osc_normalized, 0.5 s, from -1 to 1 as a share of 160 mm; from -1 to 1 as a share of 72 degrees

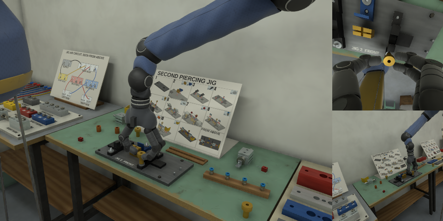R 460 -305 58, -1 0 -100, -20 -98 0, 28, tips 0 -26 159, 15 25 160, -15 24 160. Base. Camera -317 -604 521, 91 25 -34, 27 -96 2

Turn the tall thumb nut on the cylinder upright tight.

[-0.007, 0.004, 0.000, 0.004, -0.006, 0.688, 0.63, 0.000, 0.000, 0.000, 0.000, 0.000, 0.000, 0.000, 0.000, 0.000, 0.000, 0.000, 0.000]
